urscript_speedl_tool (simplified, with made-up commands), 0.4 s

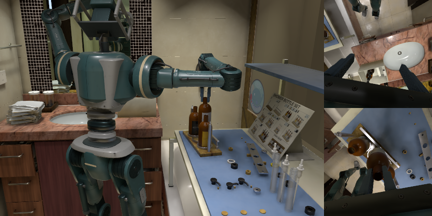R 227 353 1371, 1 100 0, 94 -1 -35, 22. L -319 48 1587, 0 100 0, -90 0 43, 110. Base. Camera 1462, 0 28 96, 100 0 0

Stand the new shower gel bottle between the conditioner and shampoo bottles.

right: speedl(in_tool([-0.024, -0.045, 0.090, 0.00, 0.00, 0.00]), a=5)
right: rq_move(219)
left: speedl(in_tool([0.000, 0.000, 0.000, 0.00, 0.00, 0.00]), a=5)
left: rq_move(0)
set_base([0.000, 0.000, 0.000])
